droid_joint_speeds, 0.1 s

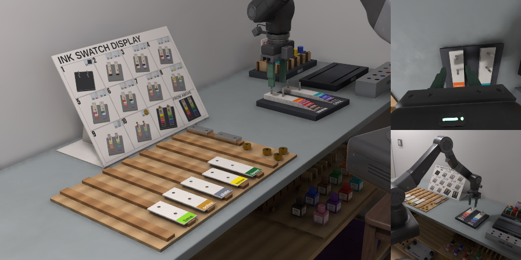R joints -1 58 69 0 53 -16, 661 -51 81, 1 0 -100, 30 -96 0, 47. Torso joints 467. Base. Camera -626 911 566, 82 -43 -37, -48 -88 -4

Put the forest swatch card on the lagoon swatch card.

[-0.24, -0.23, 0.41, 0.00, -0.18, 0.20, 0.57, 0.000, 0.000, 0.000, 0.00]
